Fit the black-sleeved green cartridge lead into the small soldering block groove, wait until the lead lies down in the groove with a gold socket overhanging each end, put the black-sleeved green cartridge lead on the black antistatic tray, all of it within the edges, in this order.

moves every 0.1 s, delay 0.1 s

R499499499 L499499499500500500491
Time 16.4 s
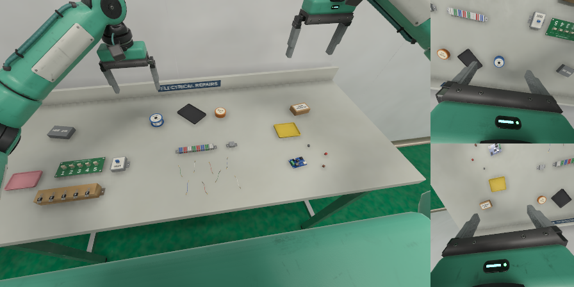C552 R566564380499600500401499485110e627549321 L441588371500600500401500486110e382570310

L503501496500501500500e500499500
L509505492500504500478e499495500
L518511486500506500500e495488498
L528517480500507500462e497483500
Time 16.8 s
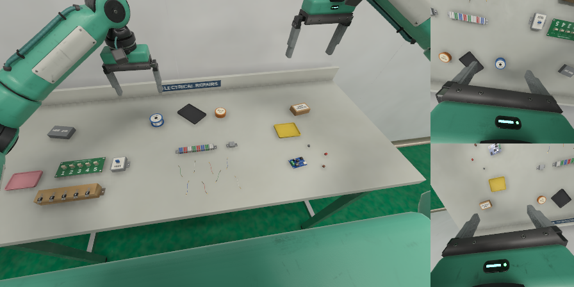C552 R566564380499600500401499485110e627549321 L446591368500600500400500491110e381567310

L536522475500508500500e500480502
L539524472500509500467e506489505
L540525471500509500500e512503508
L540526471500510499487
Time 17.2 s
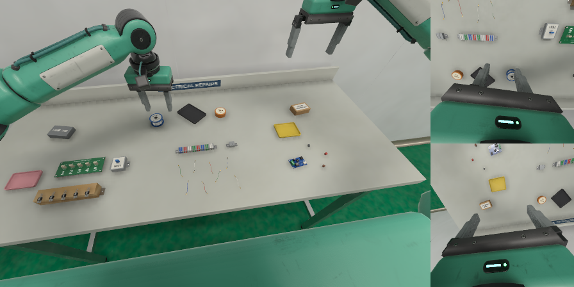C552 R566564380499600500401499485110e627549321 L462601357499600500400499504056e383563312

L540526472500510499500
L540526471500510500489
L540526471500510500500
L540526471500510499500
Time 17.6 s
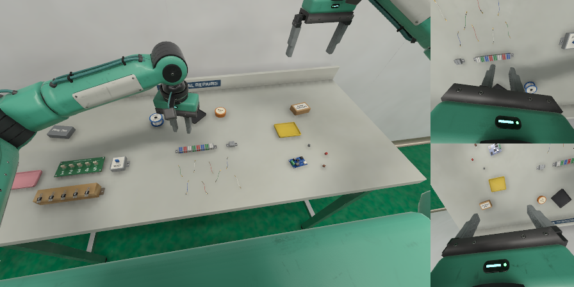C552 R566564380499600500401499485110e627548321 L480612345499600500402499519032e392569316

L539526472500509499500
L538528472500509500500
L534526476500508500500
L528522480500506500497
